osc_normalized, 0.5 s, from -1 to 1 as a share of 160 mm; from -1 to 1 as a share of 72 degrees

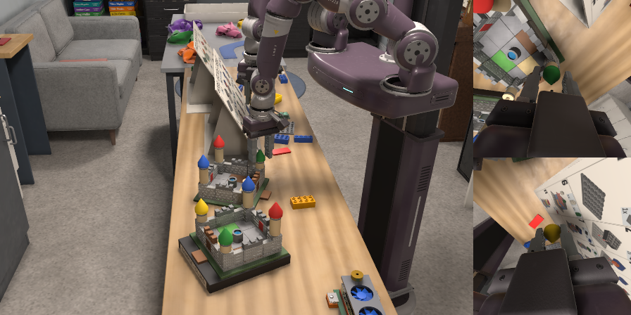R 332 -151 201, -1 0 -100, 76 -65 -1, 31. L 388 9 99, 0 0 -100, -100 -7 0, 43. Base. Camera 940 1109 770, -35 -80 -48, -92 40 0

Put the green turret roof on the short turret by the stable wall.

[0.000, 0.000, 0.000, 0.000, 0.000, 0.000, 1.00, -0.019, 0.045, 0.249, 0.000, 0.000, 0.000, 0.09, 0.000, 0.000, 0.000]
